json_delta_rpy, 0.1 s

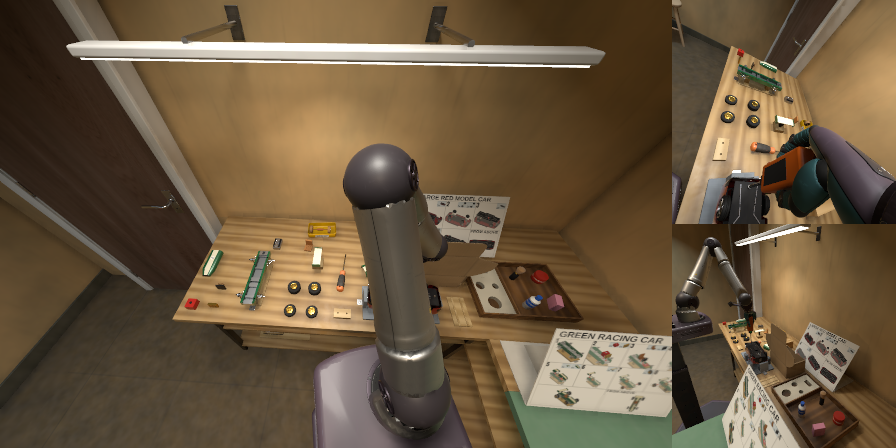R 398 -59 253, 0 1 -100, 66 75 1, 35, tips 3 20 123, 23 67 125, 6 74 125, -13 67 122, -28 103 103. Base. Camera 21 142 926, 67 -10 -73, -15 -99 0

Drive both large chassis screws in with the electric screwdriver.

{"arm": {"position": {"x": 0.0, "y": 0.0, "z": 1.8}, "rotation": {"roll": -0.1, "pitch": 0.1, "yaw": 0.7}, "grip": 0.21}}
